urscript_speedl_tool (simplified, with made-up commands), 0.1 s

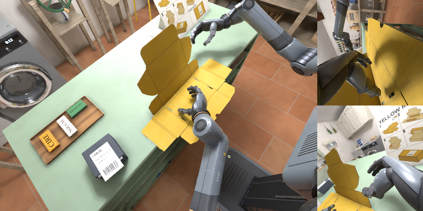R 153 524 638, -52 38 -76, -82 1 57, 48, tips 17 15 123, 26 78 125, 6 81 125, -16 80 121. L 77 617 354, -58 62 53, -62 9 -78, 78, tips 17 0 124, 28 -94 125, 6 -94 124, -17 -95 121. Base. Camera 646, -7 87 48, 100 8 0

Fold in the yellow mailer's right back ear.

right: speedl(in_tool([-0.163, 0.045, 0.080, -0.31, -0.57, 0.18]), a=5)
right: rq_move(150)
right: set_thumb([0.000, 0.000, 0.000])
right: set_index([-0.001, -0.012, 0.000])
right: set_middle([0.000, -0.009, 0.000])
right: set_ring([0.000, 0.000, 0.000])
left: speedl(in_tool([-0.032, 0.000, 0.006, -0.09, 0.67, 0.00]), a=5)
left: rq_move(44)
left: set_thumb([0.000, 0.000, 0.000])
left: set_index([0.001, -0.010, 0.000])
left: set_middle([0.000, 0.000, 0.000])
left: set_ring([0.000, 0.000, 0.000])
set_base([0.000, 0.000, 0.00])
